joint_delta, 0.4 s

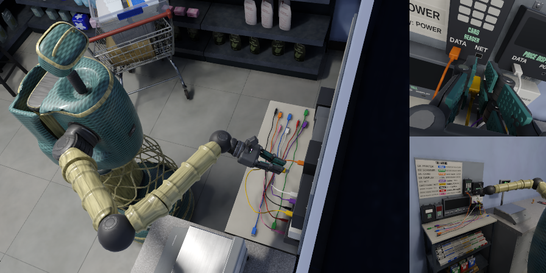R joints 110 35 74 110 31 70 93, 894 -58 292, 95 -1 -32, -1 -100 1, 15. Torso joints 654. Base. Camera 1036 -681 1503, -31 46 -83, 92 35 -15

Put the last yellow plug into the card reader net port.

R494483499439505459480485 B500500500
